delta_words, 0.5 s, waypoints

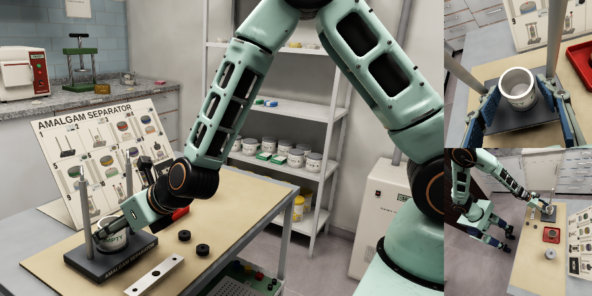R -218 419 637, -64 64 43, 55 0 83, 68. Base. Camera 502, 1 33 94, 100 -4 0

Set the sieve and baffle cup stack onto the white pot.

R right 63 up 25 away 14 cw 4 open 12 B500500500
